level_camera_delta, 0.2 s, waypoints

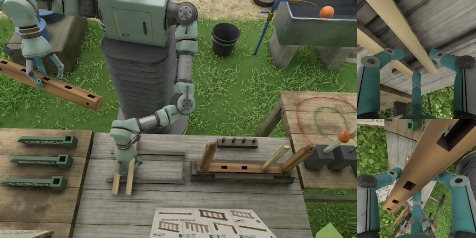R -441 679 554, 12 87 -48, 35 42 84, 44, tips 0 -36 147, 23 14 145, -22 14 145. L -196 1052 367, 0 96 -29, 100 0 -2, 52, tips 0 34 146, 29 -17 147, -29 -17 147. Base. Camera 1849, 2 86 51, 100 -3 0

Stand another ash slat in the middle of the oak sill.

R500499500500500500485t500518494i498489497m501488497 L500526501500500500498t500497500i498501500m502502500 B500500500
